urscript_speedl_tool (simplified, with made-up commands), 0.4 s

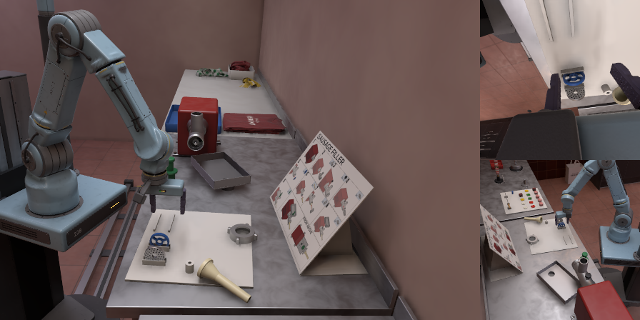R -199 559 927, -1 100 5, 100 1 0, 70. Base. Camera 1487, 3 39 92, 100 -7 0

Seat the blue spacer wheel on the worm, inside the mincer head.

speedl(in_tool([-0.138, -0.029, 0.050, 0.00, -0.08, 0.03]), a=5)
rq_move(8)
set_base([0.000, 0.000, 0.000])
